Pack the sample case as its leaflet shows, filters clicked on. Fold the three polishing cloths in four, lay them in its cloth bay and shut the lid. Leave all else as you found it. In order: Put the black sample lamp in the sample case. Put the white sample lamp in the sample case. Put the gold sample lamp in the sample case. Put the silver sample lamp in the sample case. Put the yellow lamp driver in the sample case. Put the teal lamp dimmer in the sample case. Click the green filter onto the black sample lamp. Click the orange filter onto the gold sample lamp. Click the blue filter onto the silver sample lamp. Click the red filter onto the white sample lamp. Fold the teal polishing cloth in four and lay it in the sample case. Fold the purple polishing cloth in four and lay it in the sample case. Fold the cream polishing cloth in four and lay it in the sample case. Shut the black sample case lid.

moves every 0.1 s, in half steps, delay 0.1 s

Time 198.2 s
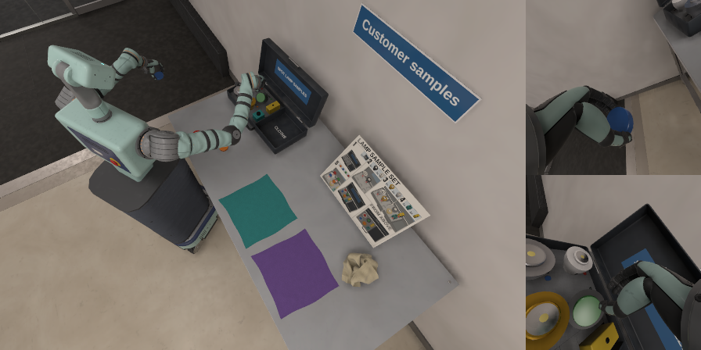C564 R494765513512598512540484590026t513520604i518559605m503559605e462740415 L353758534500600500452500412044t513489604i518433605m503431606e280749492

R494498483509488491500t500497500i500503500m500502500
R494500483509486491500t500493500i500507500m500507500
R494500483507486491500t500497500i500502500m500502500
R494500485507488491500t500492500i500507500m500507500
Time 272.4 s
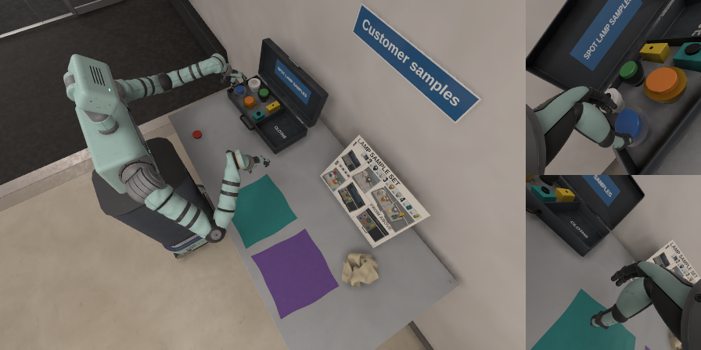C564 R492760388500600500587500550066t513500605i518578606m503578605e450747312 L464772526500600500409500459041t512487604i518434605m504434605e372740501

Lt500490500i500512500m500512500
Lt500491500i500510500m500510500
Lt500492500i500506500m500505500
Lt500497500i500503500m500503500
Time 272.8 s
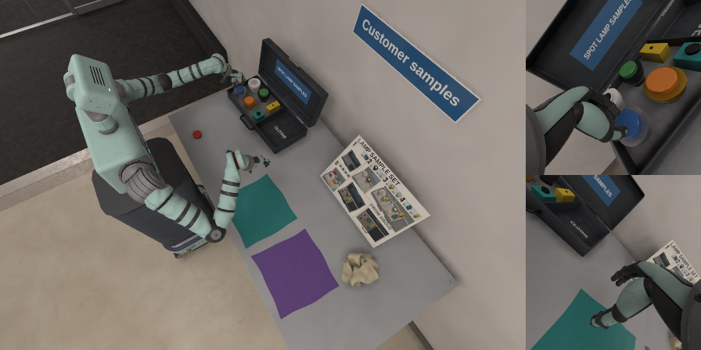C564 R492761388500600500587500550066t513500605i518578606m503578605e450747312 L464772526500600500409500459016t513476604i518447605m504447605e372740501

Lt500497500
Lt500497499i500504499m500502499
Lt500498500i500501500m500501500
hold
hold
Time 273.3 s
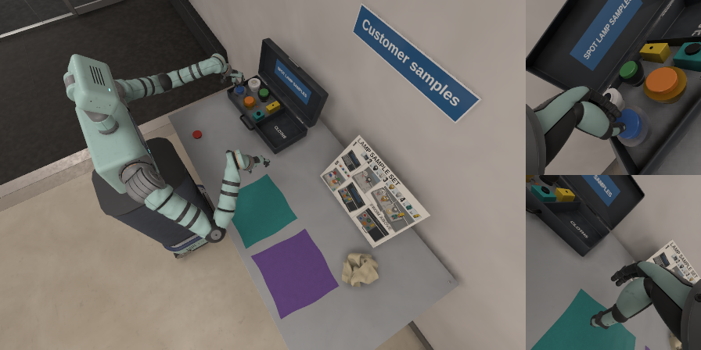C564 R492761388500600500587500550066t513500605i518578606m503578605e450747312 L464772526500600500409500459010t513472605i518450605m504449605e372740501

Li500499500
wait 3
L498500500
L498502500
L498504500
L498508498
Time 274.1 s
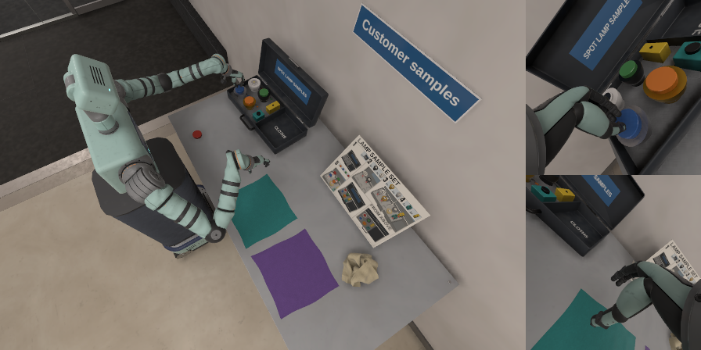C564 R492761388500600500587500550066t513500605i518578606m503578605e450747312 L464772526500600500409500459010t513472605i518449605m504449605e372741501

L498508498
L496508500
L496506500
L498504500
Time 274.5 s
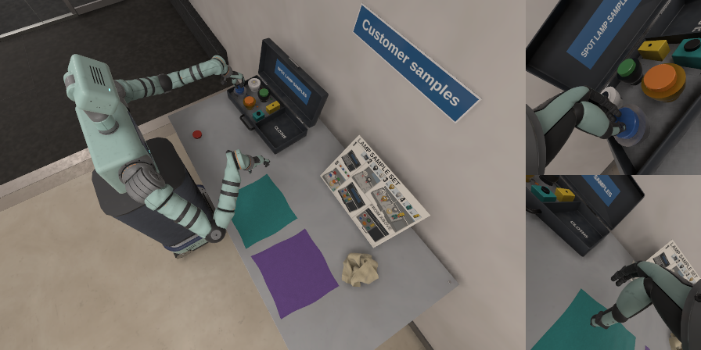C564 R492761388500600500587500550066t513500605i518578606m503578605e450747312 L464775526500600500409500459010t513472605i518449605m504449605e371742500

hold
L498500498
hold
hold
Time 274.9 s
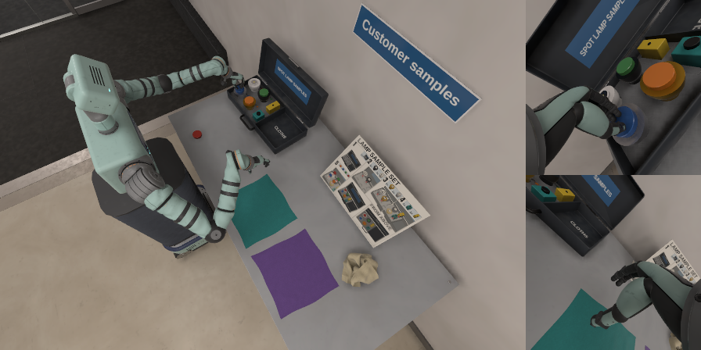C564 R492760388500600500587500550066t513500605i518578606m503578605e450747312 L464775526500600500409500459010t512472604i518449605m504449605e371742500

hold
L498506500
L498512500
L498516500t501500500
L498522500
L498526500t501500500
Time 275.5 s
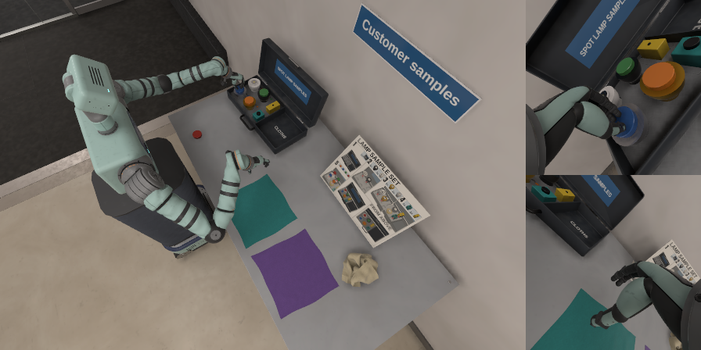C564 R492760388500600500587500550066t513500605i518578606m503578605e450747312 L464776526501600500409501459010t512472604i517450605m504450605e372742500

L498530500
L498532502i501500500
Lm500499500
L498534502
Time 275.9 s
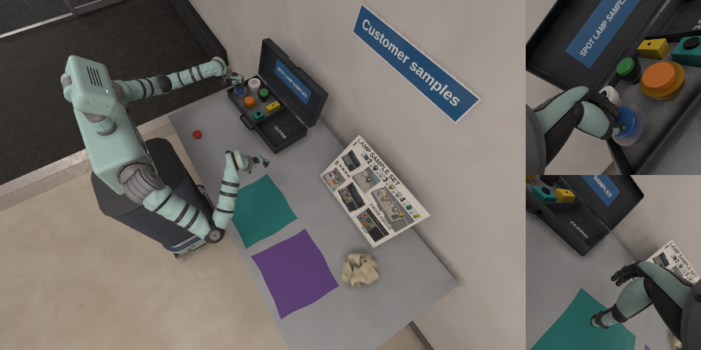C564 R491760387501600500587499550066t513500605i518578606m503578605e450747312 L464776526501600500409501459010t512472604i518449605m504449605e372742500

Li500500501
L498536502
Lt502494499i499504499m500502500
Lt502487496i499507497m500504498
Lt503485495i500508496m500505498
L498534502t503488496i500506498m500503499
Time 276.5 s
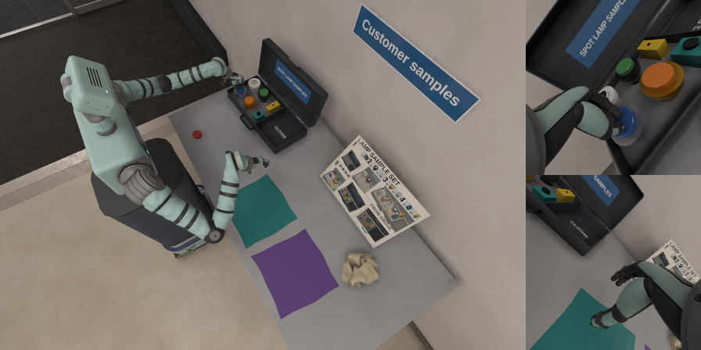C564 R491760387501600500587499550066t513500605i518578606m503578605e450747312 L463776525500600500409500459001t511467602i517456603m504453603e372742499

L502532504t503491497i500503499
Lt503491498m500501500
L503534506
hold
L505536507t503494498i500501500
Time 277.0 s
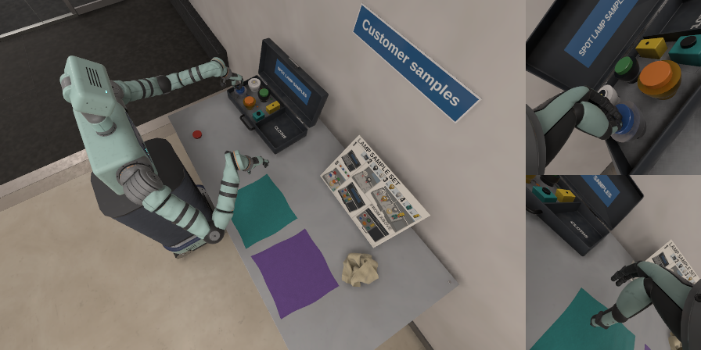C564 R491760387501600500587499550066t513500605i518578606m503578605e450747312 L463776525500600500409500459000t511465602i517457602m504454603e372742499

L505536507t502497500i500499501m500498501
Lt502499500i500497501
Lt502500502i500496502m500497502
Lt502502502i500495502m500497502
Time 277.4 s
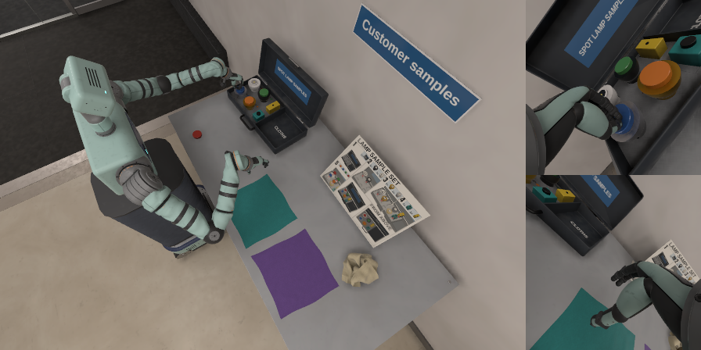C564 R491760387501600500587499550066t513500605i518578606m503578605e450747312 L463776525500600500409501459000t511466602i517457603m504454603e372742499

L503534506
L503530506t502502501m500497501
L503522506t502503501i500495501
L504514504m500497501
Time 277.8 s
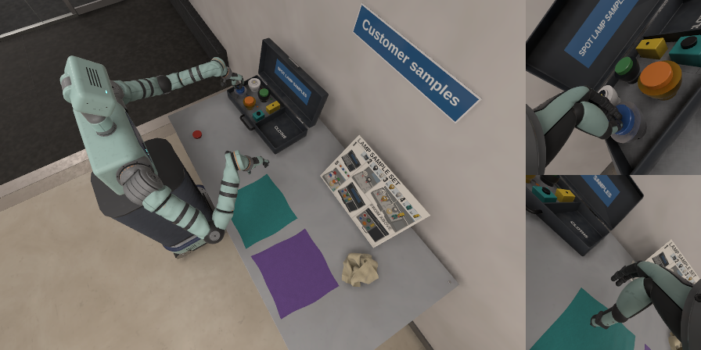C564 R491760387501600500587499550066t513500605i518578606m503578605e450747312 L463776525500600500409500459001t511468602i517455603m504453604e372742500

L502506504
L500496502t502498501i500499501m500499501
L498488500t502493499i500503500m500501500
L496482500t502488496i500507498m500503499
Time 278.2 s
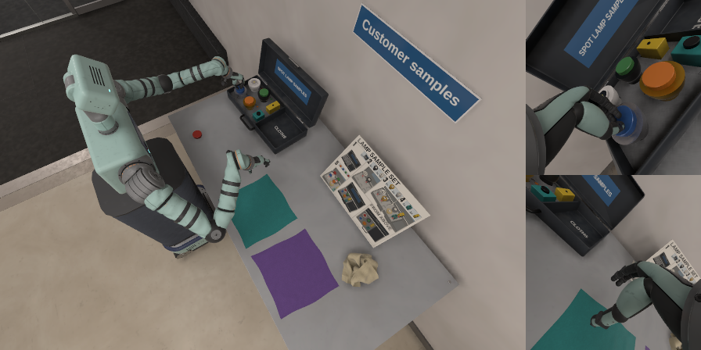C564 R492761388500600500587500550066t513500605i518578606m503578605e450747312 L464775526499600500409499459003t513468603i517453604m504451605e372742500

L494480497t500505501i501497501m500498501
L496484498
L498490500
L498496500
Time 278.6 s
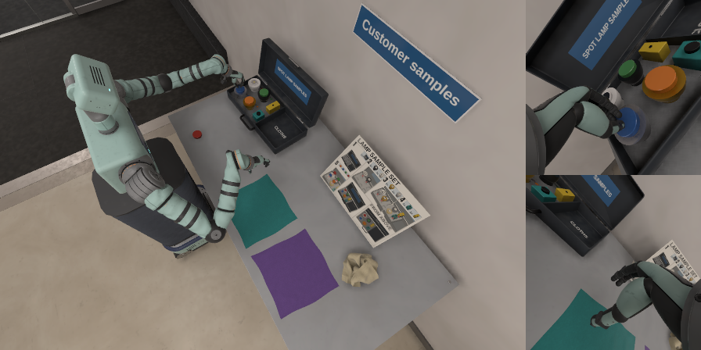C564 R492760388500600500587500550066t513500605i518578606m503578605e450747312 L464772526500600500409500459008t513471604i518451605m504450605e372741500

Li500499500
L498496500
L500496500
L504496502t500501500i500499500m500499500
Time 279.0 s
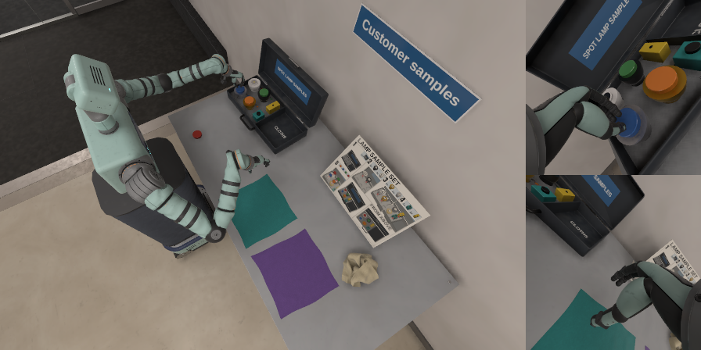C564 R492760388500600500587500550066t513500605i518578606m503578605e450747312 L464772526500600500409500459010t513472604i518450605m504450606e372741500

Lt500506500i500493500m500493500
L500498500t500512500i500488500m500488500
Lt500516500i500483500m500484500
Lt500518500i500482500m500482500
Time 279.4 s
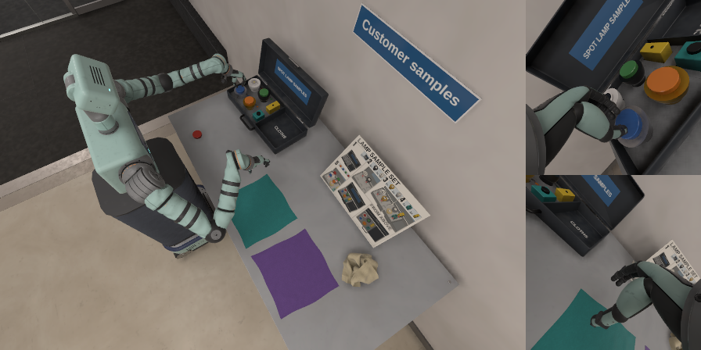C564 R492760388500600500587500550066t513500605i518578606m503578605e450747312 L465772527500600500409500459031t513482604i518439605m504439606e373740500

Lt500518500i500483500m500483500
hold
hold
hold
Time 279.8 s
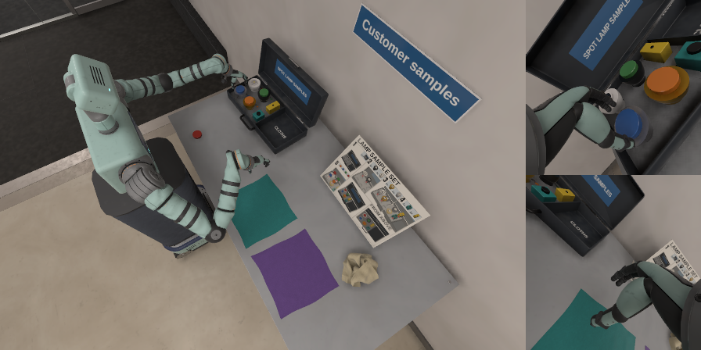C564 R492760388500600500587500550066t513500605i518578606m503578605e450747312 L465772527500600500409500459064t513499605i518422605m504422606e373740500

hold
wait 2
L498504500
L498510500
L498516498
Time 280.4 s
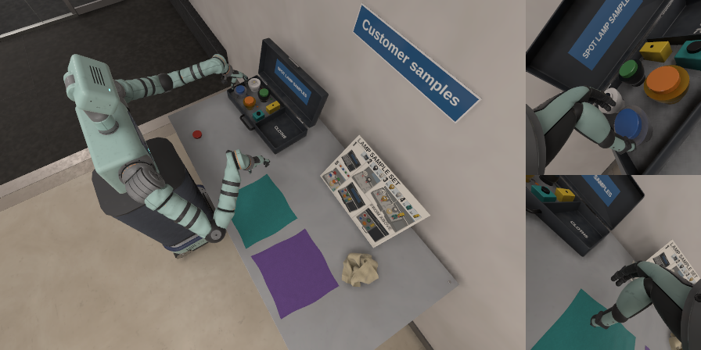C564 R492760388500600500587500550066t513500605i518578606m503578605e450747312 L465774527500600500409500459066t513500604i518422605m504422606e373741500

R498496500 L498520498
L496516498
L496508500
L498502500
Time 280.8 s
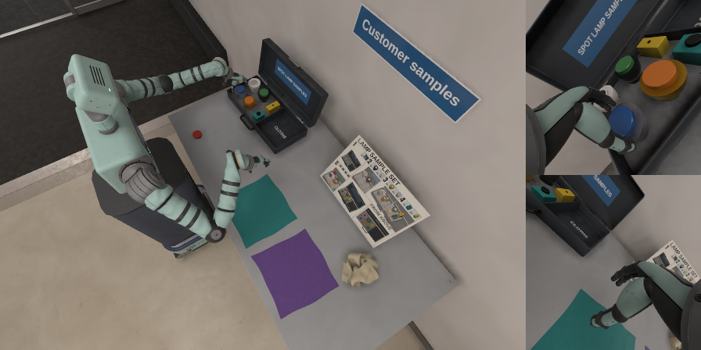C564 R492760388500600500587500550066t513500605i518578606m503578605e450747312 L465778527500600500409500459066t513500604i518422605m504422606e372742499

hold
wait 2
Lt500495500i500505500m500505500
hold
Lt500495500i500505500
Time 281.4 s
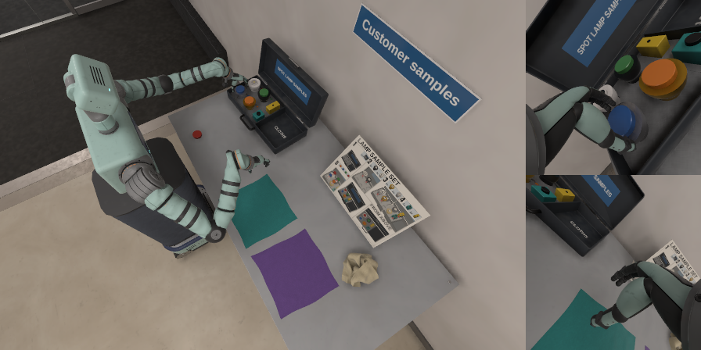C564 R492760388500600500587500550066t513500605i518578606m503578605e450747312 L465778527500600500409500459061t513498605i518424605m504424606e372742499

Lt500495500i500505500m500505500
Lt500495500i500505500m500505500
Lt500495500i500505500m500505500
Lt500496500i500505500m500505500
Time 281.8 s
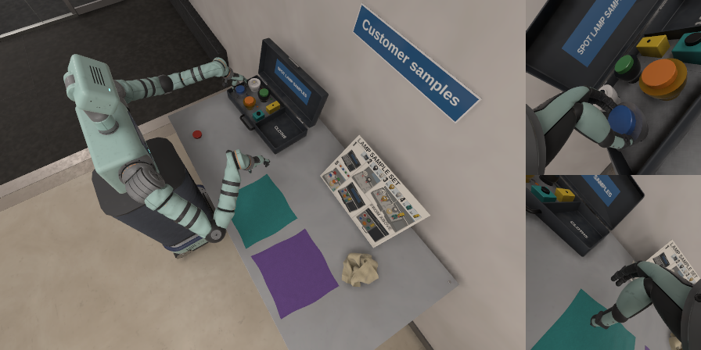C564 R492760388500600500587500550066t513500605i518578606m503578605e450747312 L465778527500600500409500459050t513493604i518430605m504430606e372742499

Lt500501500i499500500m500506500
Lt500497500i500502500m500501499
Lt500490499i500505499m500502499
Lt501482498i500510499m500503499
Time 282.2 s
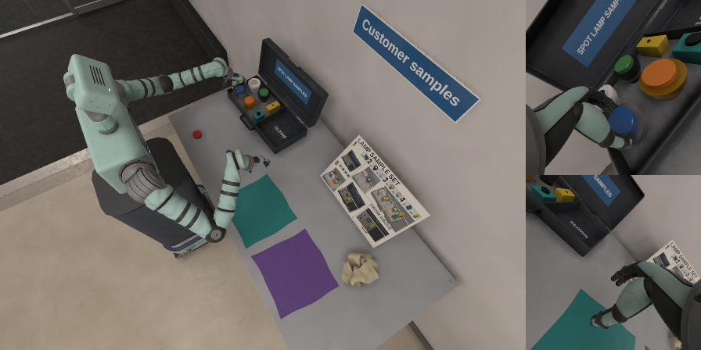C564 R492760388500600500587500550066t513500605i518578606m503578605e450747312 L465778527500600500409500459048t513493604i518431605m504432605e372742499

Lt501482498i499510499m500505499
Lt501482498i499512499m500507499
hold
hold
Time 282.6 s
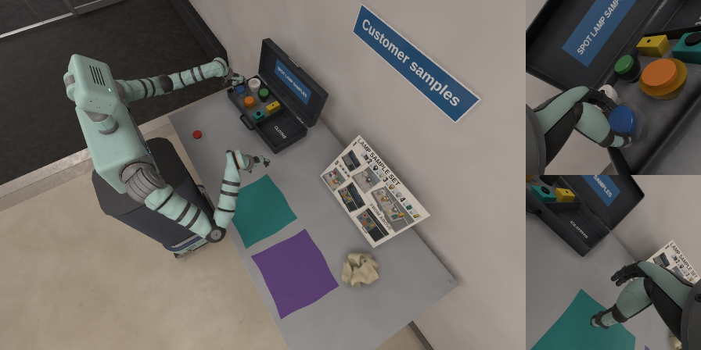C564 R492760388500600500587500550066t513500605i518578606m503578605e450747312 L465778527500600500409500459045t513490604i518432605m503433605e372742499

hold
L498494498
L498492498
L498492500
L498492500
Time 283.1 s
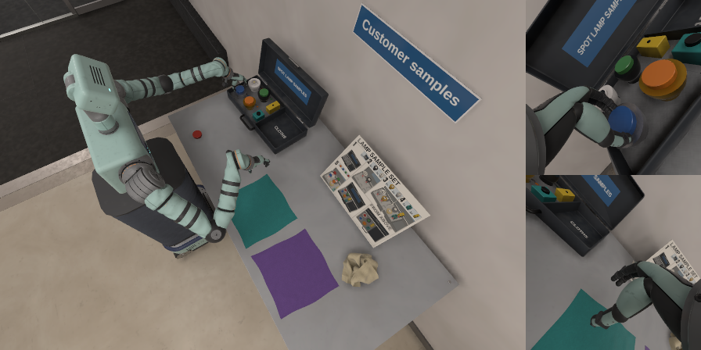C564 R492760388500600500587500550066t513500605i518578606m503578605e450747312 L465777526500600500409500459045t513490604i518432605m503433605e372742499

hold
hold
hold
L496498500
L496500498
